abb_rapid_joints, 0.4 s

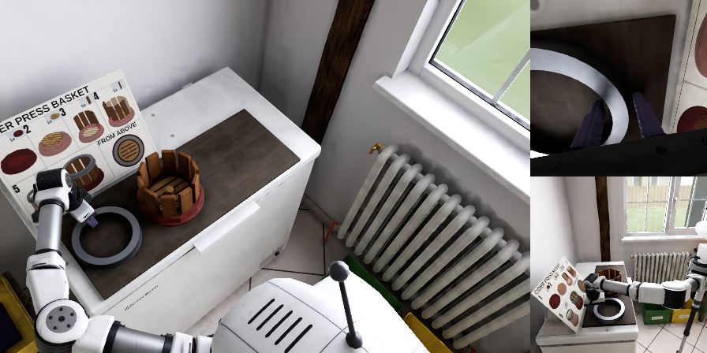R joints -54 103 98 78 68 79 -126, 830 126 33, 5 -16 -99, 96 26 0, 38. Torso joints 569. Base. Camera 109 158 1167, 42 -40 -82, -57 -82 11
MoveAbsJ [-54.3,103.0,98.0,78.0,67.8,78.9,-126.2], vmax, fine, tool0;
g_MoveTo 37.9;
Set_torso [568.6];
Set_base [0.0,0.0,0.0];

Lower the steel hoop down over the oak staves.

MoveAbsJ [-54.4,103.0,97.9,77.9,67.6,79.0,-126.1], vmax, fine, tool0;
g_MoveTo 8.9;
Set_base [-0.1,-0.1,0.0];
